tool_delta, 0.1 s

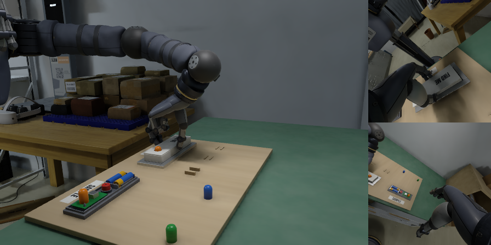R -316 -11 524, 0 100 0, 83 0 -56, 96, tips 15 -12 123, 21 106 124, 4 106 125, -13 107 122, -28 104 102. L -46 243 762, -2 100 -1, 89 1 -45, 42, tips 15 -18 124, 24 -75 125, 7 -75 125, -10 -43 56, -22 -42 51. Camera 286, -1 24 97, 100 3 0

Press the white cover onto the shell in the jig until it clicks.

R500501501 L500500500500500500485t501471492i499515497m499515496r500500500l500500500
